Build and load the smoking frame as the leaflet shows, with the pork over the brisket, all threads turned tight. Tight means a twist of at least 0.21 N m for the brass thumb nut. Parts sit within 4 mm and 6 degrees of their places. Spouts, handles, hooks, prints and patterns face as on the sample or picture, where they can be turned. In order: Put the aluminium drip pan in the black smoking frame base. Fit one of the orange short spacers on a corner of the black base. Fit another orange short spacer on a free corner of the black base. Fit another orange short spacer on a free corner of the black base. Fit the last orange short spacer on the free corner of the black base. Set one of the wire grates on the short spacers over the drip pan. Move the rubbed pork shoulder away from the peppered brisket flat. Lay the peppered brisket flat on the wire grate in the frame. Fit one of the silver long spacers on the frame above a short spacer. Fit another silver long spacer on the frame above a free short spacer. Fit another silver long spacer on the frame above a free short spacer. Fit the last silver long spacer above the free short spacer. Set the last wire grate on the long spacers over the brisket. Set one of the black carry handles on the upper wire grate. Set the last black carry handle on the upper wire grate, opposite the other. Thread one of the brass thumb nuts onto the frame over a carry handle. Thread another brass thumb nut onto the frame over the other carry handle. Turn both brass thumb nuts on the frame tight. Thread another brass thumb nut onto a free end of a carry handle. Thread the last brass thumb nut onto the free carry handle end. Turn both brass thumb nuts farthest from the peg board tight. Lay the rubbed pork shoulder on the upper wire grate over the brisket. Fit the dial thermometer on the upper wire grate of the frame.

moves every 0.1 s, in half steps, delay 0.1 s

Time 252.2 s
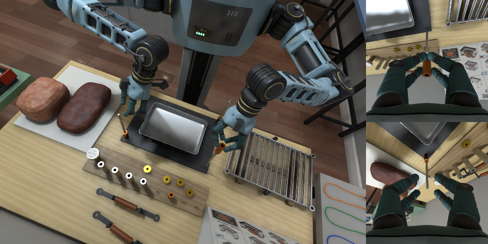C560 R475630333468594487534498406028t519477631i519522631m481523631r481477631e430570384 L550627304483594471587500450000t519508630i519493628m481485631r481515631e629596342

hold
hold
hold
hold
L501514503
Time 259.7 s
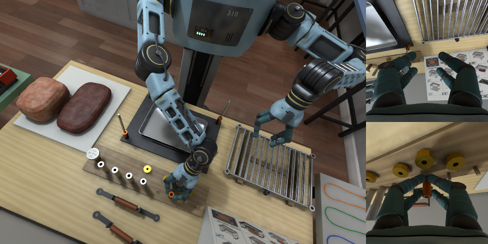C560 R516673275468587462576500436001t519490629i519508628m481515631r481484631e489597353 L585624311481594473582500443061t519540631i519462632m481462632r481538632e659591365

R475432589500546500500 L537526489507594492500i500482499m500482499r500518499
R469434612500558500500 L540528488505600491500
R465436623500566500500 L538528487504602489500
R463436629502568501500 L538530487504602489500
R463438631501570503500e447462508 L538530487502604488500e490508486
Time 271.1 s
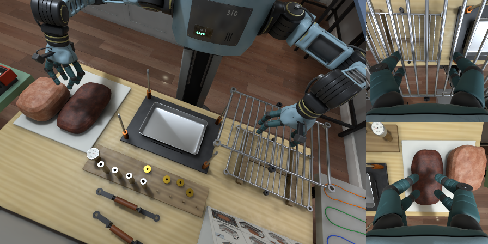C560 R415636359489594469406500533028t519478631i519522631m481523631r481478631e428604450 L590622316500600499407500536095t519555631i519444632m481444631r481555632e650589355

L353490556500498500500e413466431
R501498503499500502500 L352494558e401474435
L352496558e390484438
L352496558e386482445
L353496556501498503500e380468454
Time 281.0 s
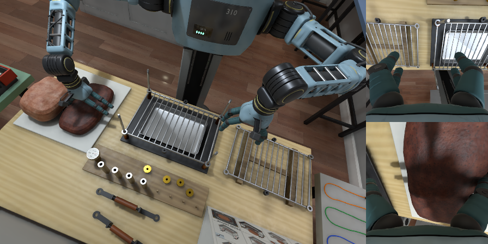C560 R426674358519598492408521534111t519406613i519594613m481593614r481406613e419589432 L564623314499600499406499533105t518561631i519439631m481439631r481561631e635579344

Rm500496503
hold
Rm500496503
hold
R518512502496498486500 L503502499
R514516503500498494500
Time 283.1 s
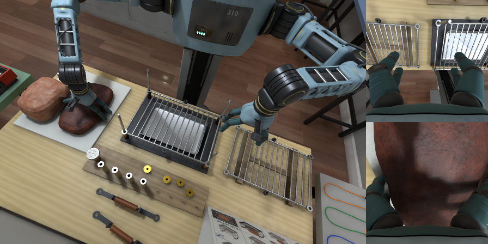C560 R421681360495600501406495533111t519419622i519599608m481592615r481417620e418588426 L565624314499600500406499533105t518561631i519439631m481439631r481561631e635579344

R503506505t500505503r500506504
R503506505t500505503r500505504
R502504507t500504503r500505503
R502504507r500505503
Rt500504503r500505504
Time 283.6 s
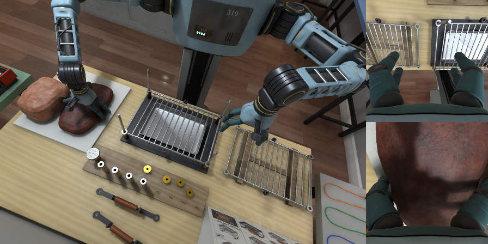C560 R421680360496600501406495533111t519425626i519599608m481594613r481422624e418588426 L565624314499600500406499533105t518561631i519439631m481439631r481561631e635579344

R500504506t500506503
Rt500507503r500506503
Rt500507504r500508505
R500506506t500499500r500508504
Rt500499499r500504502
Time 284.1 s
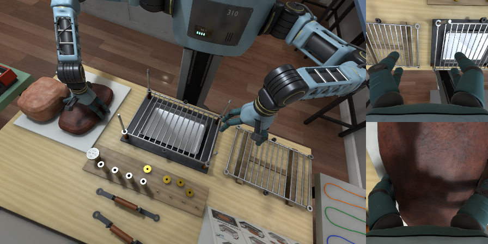C560 R422680360496600501405496532111t519429629i519599608m481594613r481426627e418588427 L565624314499600500406499533105t518561631i519439631m481439631r481561631e635579344

Rt500510504i500487512m500490508r500514505
Rt500521507i500477518m500479514r500529508
R500504506497504491500t500519506i500477518m500479514
R500498506495504484500t500498500i500485513m500490508r500504502
R497488508491504472500t500476488i500495504m500502499r500477489
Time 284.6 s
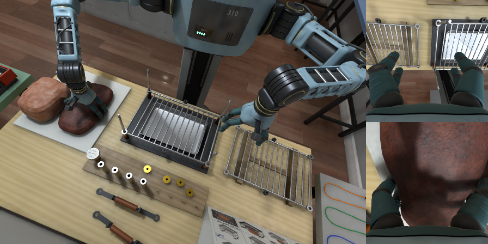C560 R422679360497600501405497532111t519438632i519595612m481588618r481439632e418588427 L565624314499600500406499533105t518561631i519439631m481439631r481561631e635579344

R495470509485506455500t500469481i500499500m500505495r500468481
R493456508480506441500t500475481m500504496r500472480
R491458509477506431500t500488490i500498502m500503497r500484487
R493468508476504433500t500497497m500503497r500494495
R501482504480504447500t500499499m500502498r500499499
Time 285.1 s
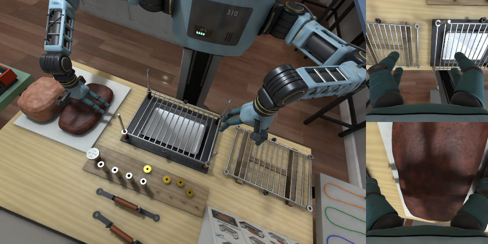C560 R421673361523597492408525532111t519406613i519596611m481593614r481406613e419588434 L565624314499600500406499533105t518561631i519439631m481439631r481561631e635579344

R513494500485506461500i500496504
R524504497i500495505
R533508496i500493506m500502498
R538510494i500492507m500502498
R535510495i500491508
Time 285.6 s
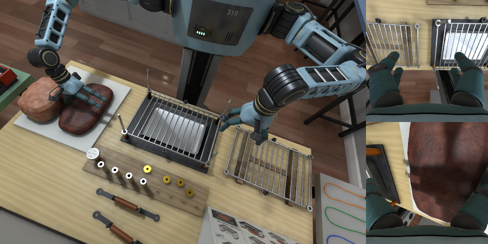C560 R423670359537592485413540530111t519407614i519598609m481595612r481407614e420588435 L564624314499600499406499533105t518561631i519439631m481439631r481561631e635579344

R530510497
R527508501i500491508m500499501
Ri500490508m500498502
Ri500489509m500497503
Ri500488510m500495505
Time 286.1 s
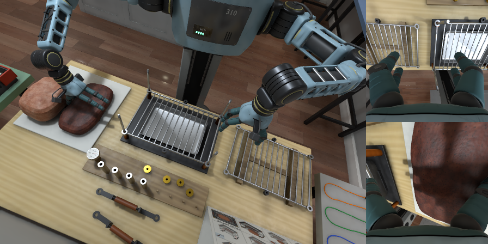C560 R425671359537592485413539531111t519407614i519598609m481598609r481407614e419588435 L564624314499600499406499533105t518561631i519439631m481439631r481561631e635579344

Ri500487510m500494506
Rm500493506
R518506502i500486511m500492507
R513504504498502487500i500486510
R506500506499502489500i500486510m500494505
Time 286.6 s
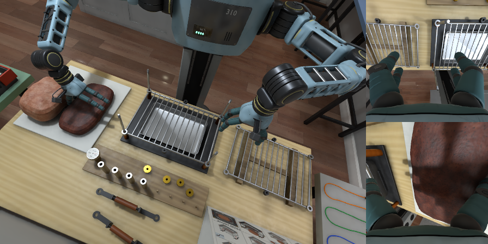C560 R425670359537592485413539531111t519407614i519596611m481595612r481407614e419588435 L564624314499600499406499533105t518561631i519439631m481439631r481561631e635579344

R497494509501502492500
R490490511502502494500
R487486515503502497500
R487482515504502501500
R492478512504502501500i500491506
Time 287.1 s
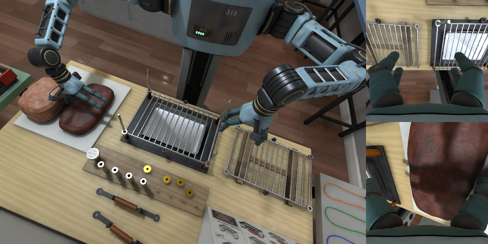C560 R422668360534593486412537531111t519407614i519592615m481591615r481407614e420588437 L564624314499600500406499533105t518561631i519439631m481439631r481561631e635579344

R497478509503502503500m500502498
R502482507504502501500i500494504m500504497
Ri500496503
Ri500497502
Ri500498502m500501499
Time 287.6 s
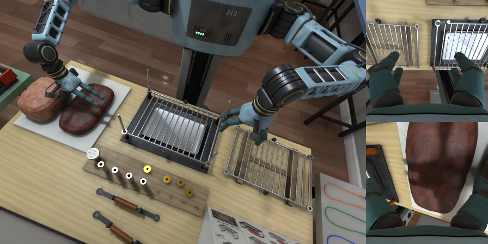C560 R420666361531594488411533532111t519407614i519590616m481594613r481407614e420588438 L564624314499600500406499533105t518561631i519439631m481439631r481561631e635579344

Ri500499501
Ri500499501
hold
Ri500498502
Ri500498501
R505496504i500498502
Ri500499501
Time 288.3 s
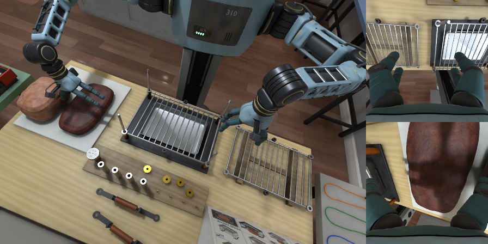C560 R420665361532594489411534531111t519407614i519593614m481594613r481407614e420588438 L564624314499600500406499533105t518561631i519439631m481439631r481561631e635579344

hold
hold
R505496504
hold
hold
hold
hold
Ri500498502
hold
Ri500498502
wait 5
R507496504t500501500i500496504m500499501r500501501
R513494511503504505500t500506504i500493505m500494504r500506504
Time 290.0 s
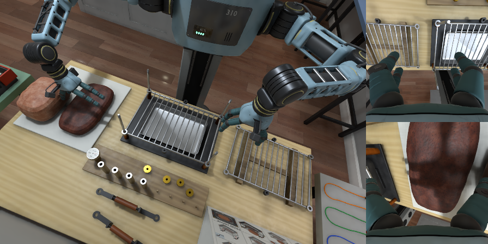C560 R420665361532594489411534532111t519408615i519595612m481594613r481407614e420588438 L564624314499600500406499533105t518561631i519439631m481439631r481561631e635579344

R524492523506504515500t500506504
R535494546510506527500i500499501m500494504r500505504
R544496570515506537500t500503502i500497502m500498502r500503502
R541506592515506543500t500499500i500495504r500501501
R532518599515504543500i500492505e527496564
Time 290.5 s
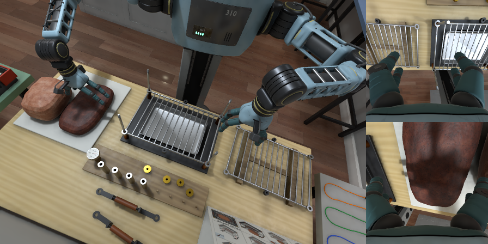C560 R425666369517598494408518534111t519415619i519591615m481587618r481413619e422587445 L564624314499600500406499533105t518561631i519439631m481439631r481561631e635579344

R521540587511504535500t500499499i500492505
R514558566511504525500
R511570544i500496502
R508572526504506508500
R505562516
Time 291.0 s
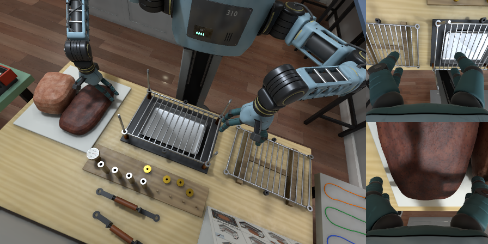C560 R427675380499600500406499533111t519414619i519586618m481587619r481413619e424587449 L565624314499600500406499533105t518561631i519439631m481439631r481561631e635579344

R502550513t500506503i500492504m500497501r500504502
Ri500494504
Rt500505503i500494503m500497501r500504502
R497518514t500506504m500496502r500504502
Ri500494504m500495503r500504503
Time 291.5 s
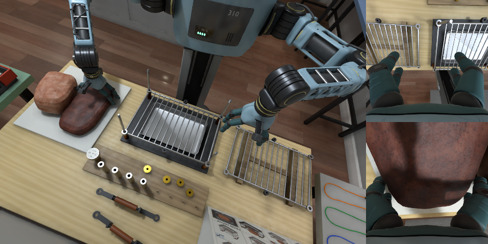C560 R427679379493600500406494532111t519420622i519589617m481583620r481418621e423587446 L565624314499600500406499533105t518561631i519439631m481439631r481561631e635579344

R499514515m500495503r500504503
Rt500504503i500499500m500495503r500506504
R497512516t500504503i500499500m500494504r500507504
R497512516t500505503i500499500r500507504
R497510516t500506504
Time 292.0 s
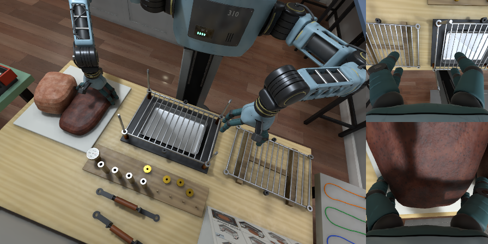C560 R428679379494600500405494532111t519423625i519591615m481578624r481426626e423587446 L565624313499600500406499533105t518561631i519439631m481439631r481561631e635579344

Rt500506504i500499501m500494504r500505503
R497512516t500501501r500505503
R497512516i500499501m500493504r500505503
Ri500499500m500492504r500506503
Rt500502500m500497501r500506503
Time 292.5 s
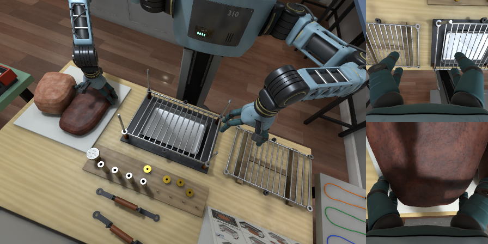C560 R428679379495600501405495532111t519423625i519596611m481576626r481429628e423586446 L565624313499600500406499533105t518561631i519439631m481439631r481561631e635579344

Rm500497501r500507502
Rt500509504i500495505m500490504r500509503
Rt500518508i500485512m500476509r500523507
R495512515t500526509i500474518m500463510r500536507
Rt500524507i500471520m500462508r500536505
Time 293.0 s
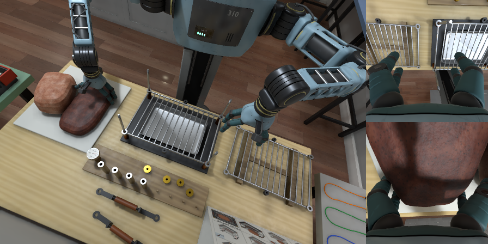C560 R428678379495600501405495532111t519433630i519595612m481568629r481440633e423586446 L565624313499600500406499533105t518561631i519439631m481439631r481561631e635579344

R494502513497514484500t500511503i500478515m500477506r500519503
R491492508495516477500t500486495i500492507m500506498r500486496
R491470501491518465500t500471485i500502499m500526486r500464483
R491446495485520457500t500473482i500502498m500526483r500465479e521512543
R480434491480524447500t500480483m500521483r500473479
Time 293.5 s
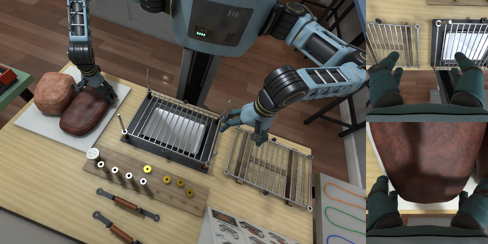C560 R427674379505600498406505535111t518411618i519597610m481586620r481415622e424586450 L565624313499600500406499533105t518561631i519439631m481439631r481561631e635579344

R466432487474526439500t500493493i500497503m500509492r500489490
R451436484471528435500t500498498i500497502r500498497
R441442480467530434500t500500499r500501501
R436446483465530435500t500499499m500499501r500501501
R433452486463528435500i500504496e499532491
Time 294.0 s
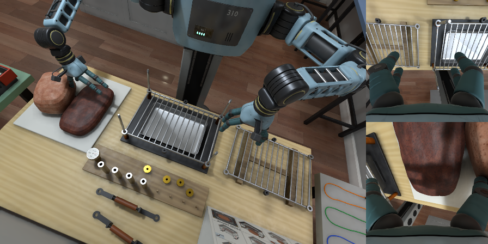C560 R420662375539589478422545544111t518409615i519588618m481595612r481405613e427590454 L565624314499600500406499533105t518561631i519439631m481439631r481561631e635579344

R434456495460524436500i500507494e498538487
R434462501458520437500i500510491
R434464508456516441500i500514488
R434468509456514443500i500516486
R442472510460512451500i500518483
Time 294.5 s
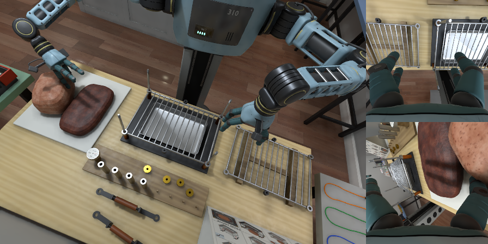C560 R411653374565559453453580537111t518407614i519585621m481594613r481405613e426596450 L565624314499600499406499533105t518561631i519439631m481439631r481561631e635579344

R453476508465510461500i500519482e492532466
R478480508473506474500i500518481e505532491
R503484505i500517481e513530511
R522490505i500516481
R528492503i500514483
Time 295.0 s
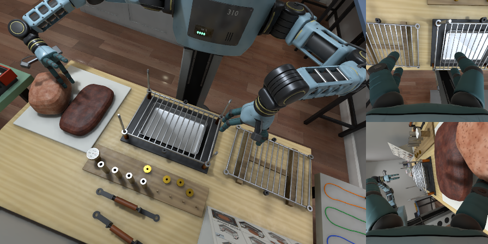C560 R408648375571539441471592526111t518407614i519595612m481594613r481405613e426601449 L565624314499600500406499533105t518561631i519439631m481439631r481561631e635579344

R524494504
hold
Ri500507490
hold
Ri500505493
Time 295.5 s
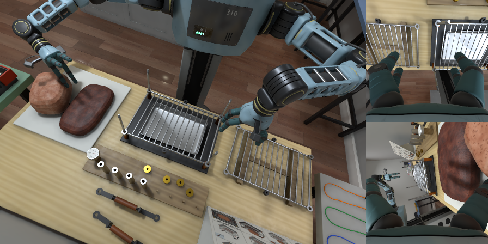C560 R410647375571538441471593524111t518407614i519600607m481594613r481405613e428602452 L564624314499600500406499533105t518561631i519439631m481439631r481561631e635579344

Ri500504494
R501500503500500500500i500503495
R497502497503506503500i500502496
R493506489509514509500i500501497
R486514478519526519500i500501497
R481522468529538527500i500501496
R474528458536546531500i500503494
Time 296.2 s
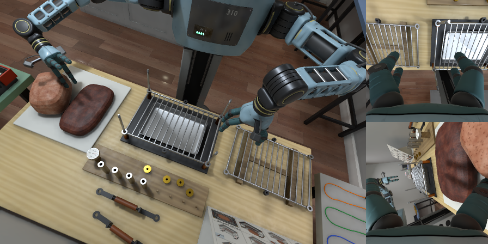C560 R409649373564545438468589532111t518407614i519593614m481594613r481405613e429600455 L564624314499600500406499533105t518561631i519439631m481439631r481561631e635579344

R470528452539552534500i500507490
R467530449542552533500i500511486
R463532447542552531500i500513483
R461534445544550527500i500515480
R461534445546550526500i500513481e468458449
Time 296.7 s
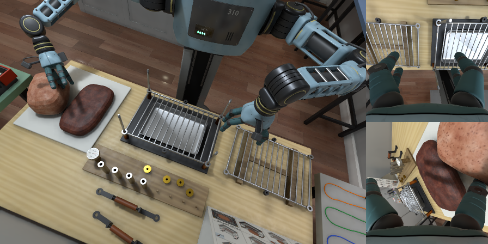C560 R404655364532573440470568567111t518407614i519593615m481594613r481406613e428591455 L565624314499600500406499533105t518561631i519439631m481439631r481561631e635579344

R467534449549542523500i500510484
R473534455556534523500i500506488
R480534464561522520500i500505490
R489534471565512520500i500505490
R492528478570506517500i500505490
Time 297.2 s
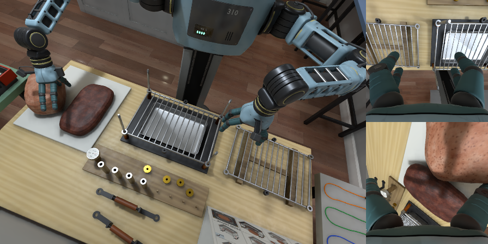C560 R398663356508594467485534593111t518407614i519600607m481594613r481406613e420585439 L565624314499600499406499533105t518561631i519439631m481439631r481561631e635578344

R497518484573500516500i500505490
R501504490565498515500i500505490
R504492495552496513500i500505490
R504486499537496510500i500505490
Ri500504492
